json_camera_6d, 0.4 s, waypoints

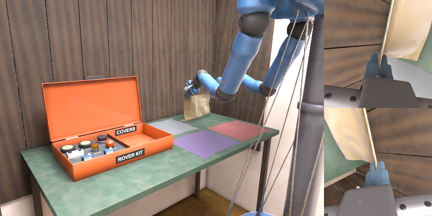R 386 -124 1811, -56 57 60, -45 -82 36, 2. L 172 -84 1640, -34 52 78, 44 82 -36, 6. Base. Camera 492, 1 -97 -24
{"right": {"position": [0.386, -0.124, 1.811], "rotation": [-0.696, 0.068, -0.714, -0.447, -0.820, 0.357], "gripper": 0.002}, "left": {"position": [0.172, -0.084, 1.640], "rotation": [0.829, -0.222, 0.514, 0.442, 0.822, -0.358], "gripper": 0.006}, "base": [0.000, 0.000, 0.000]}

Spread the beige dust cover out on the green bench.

{"right": {"position": [0.413, -0.084, 1.795], "rotation": [-0.705, 0.072, -0.706, -0.442, -0.822, 0.358], "gripper": 0.000}, "left": {"position": [0.192, -0.042, 1.619], "rotation": [0.827, -0.222, 0.516, 0.444, 0.821, -0.359], "gripper": 0.000}, "base": [0.000, 0.000, 0.000]}
